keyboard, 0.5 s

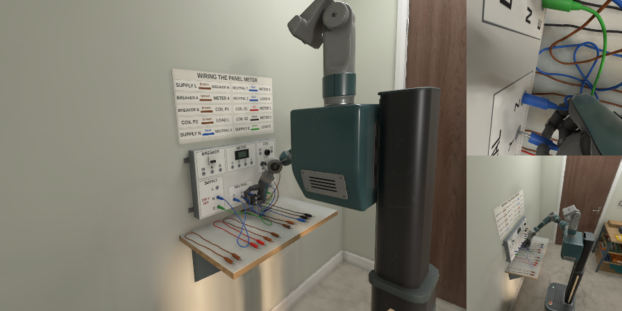R 31 387 1095, -92 37 -14, 33 92 22, 0, tips 18 36 106, 19 56 108, 6 45 62, -10 44 56, -22 42 51. Base. Camera 474, -1 15 99, 100 6 0

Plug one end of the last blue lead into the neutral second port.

> a3 r3 w13 i3 e7 j2
